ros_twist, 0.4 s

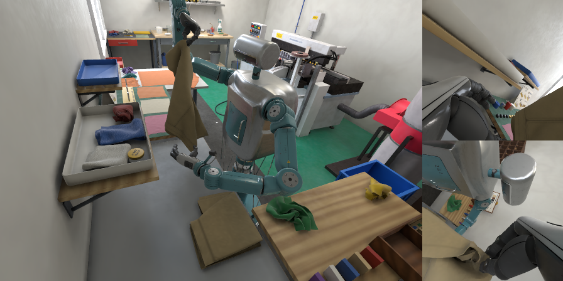R 377 -113 671, 49 67 -56, -82 58 -3, 0, tips 16 36 125, 21 50 126, 4 51 126. L 463 140 279, -28 -96 -9, -96 28 0, 70, tips 15 -5 125, 21 -89 125, 4 -89 125. Base. Camera 667 834 860, -35 -73 -59, -92 38 7

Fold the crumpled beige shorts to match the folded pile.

right_twist: {linear: {x: 0.000, y: 0.000, z: 0.000}, angular: {x: 0.00, y: 0.00, z: 0.00}}
right_gripper: {position: 0.000}
right_thumb: {thumb_x: 0.000, thumb_y: 0.000, thumb_z: 0.000}
right_index: {index_x: 0.000, index_y: 0.000, index_z: 0.000}
right_middle: {middle_x: 0.000, middle_y: 0.000, middle_z: 0.000}
left_twist: {linear: {x: -0.009, y: -0.045, z: -0.065}, angular: {x: 0.03, y: 0.12, z: -0.20}}
left_gripper: {position: 0.060}
left_thumb: {thumb_x: 0.001, thumb_y: -0.017, thumb_z: 0.000}
left_index: {index_x: 0.000, index_y: 0.017, index_z: 0.000}
left_middle: {middle_x: 0.000, middle_y: 0.012, middle_z: 0.000}
cmd_vel: {linear: {x: 0.000, y: 0.000}, angular: {z: 0.000}}
